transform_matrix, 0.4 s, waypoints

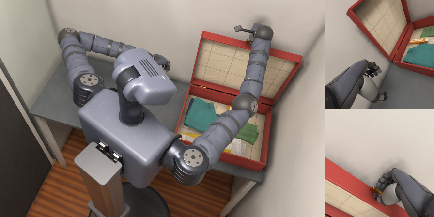R 803 -79 492, 20 7 -98, 91 36 21, 19, tips 14 30 125, 21 63 126, 4 63 125, -13 64 122, -28 66 109. L 520 223 273, 9 -2 -100, -97 24 -9, 58, tips 15 -10 125, 21 -83 125, 4 -83 125, -13 -84 122, -28 -85 109. Base. Camera -324 -343 1484, 47 29 -83, 61 -79 7
right matrix: -0.367 0.908 0.201 0.803 0.930 0.359 0.074 -0.079 -0.005 0.214 -0.977 0.492; gripper: 0.019; thumb: 0.014 0.030 0.125; index: 0.021 0.063 0.126; middle: 0.004 0.063 0.125; ring: -0.013 0.064 0.122; little: -0.028 0.066 0.109
left matrix: -0.240 -0.967 0.085 0.520 -0.971 0.239 -0.024 0.223 0.003 -0.089 -0.996 0.273; gripper: 0.058; thumb: 0.015 -0.010 0.125; index: 0.021 -0.083 0.125; middle: 0.004 -0.083 0.125; ring: -0.013 -0.084 0.122; little: -0.028 -0.085 0.109
base: 0.000 0.000 0.000

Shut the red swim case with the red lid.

right matrix: -0.366 0.909 0.200 0.804 0.931 0.358 0.073 -0.080 -0.005 0.213 -0.977 0.488; gripper: 0.011; thumb: 0.015 0.030 0.125; index: 0.021 0.054 0.126; middle: 0.004 0.056 0.125; ring: -0.013 0.055 0.122; little: -0.028 0.057 0.110
left matrix: -0.240 -0.967 0.085 0.521 -0.971 0.238 -0.024 0.222 0.003 -0.088 -0.996 0.273; index: 0.021 -0.084 0.126; little: -0.028 -0.084 0.109
